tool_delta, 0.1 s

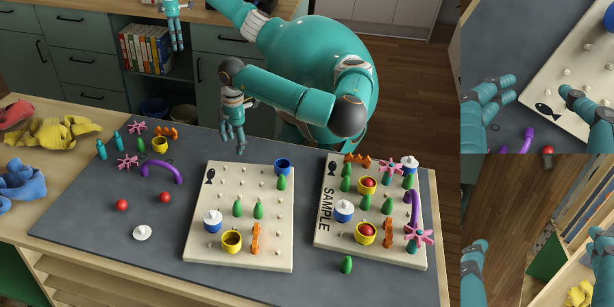R -217 603 1366, 0 100 -1, 28 -1 -96, 126, tips 0 -75 146, 12 74 147, -12 74 147. L -2 708 874, 1 100 3, 44 2 -90, 55, tips 0 37 146, 12 -36 146, -12 -36 146. Base. Camera 1661, -1 65 76, 100 2 0

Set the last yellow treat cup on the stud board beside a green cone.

R499499501500500500500 L499499500500500500501t500500500i500500500m500500501 B520475500
